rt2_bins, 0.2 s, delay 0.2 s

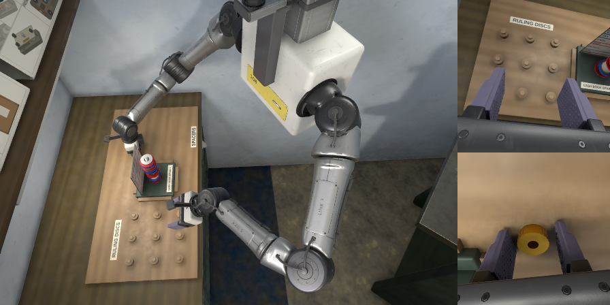R 501 -336 879, 0 0 -100, -32 -95 0, 50. L 500 106 1087, 67 -37 -64, -49 -87 0, 66. Base. Camera 528 494 2068, -27 -43 -86, -85 53 -1

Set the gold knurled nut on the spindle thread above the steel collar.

0 128 128 128 128 128 128 176 128 128 128 128 128 128 77 128 128 128
